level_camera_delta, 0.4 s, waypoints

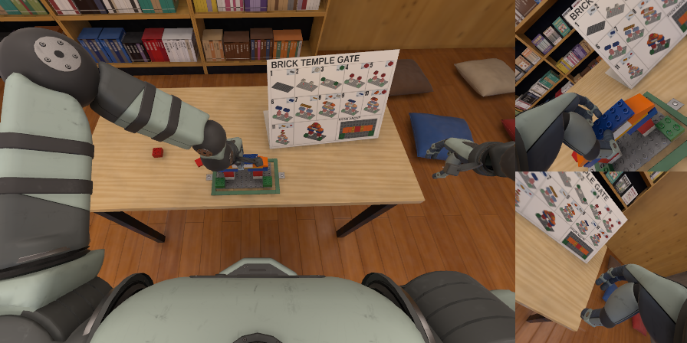R 441 483 274, -1 100 -1, 18 1 98, 44, tips 13 11 104, 20 67 105, 5 68 105, -8 34 55. L -48 588 355, 19 98 -1, 5 -2 -100, 17, tips 14 -19 91, 14 -58 92, 5 -38 53, -9 -36 47. Base. Head 0 62. Camera 1421, 0 88 47, 100 0 0

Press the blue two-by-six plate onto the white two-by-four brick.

R500500500500500500499t500500500i500501500m500500500r500500500 L498501502500500500485t500497498i501506498m500500500r500500500 B500500500
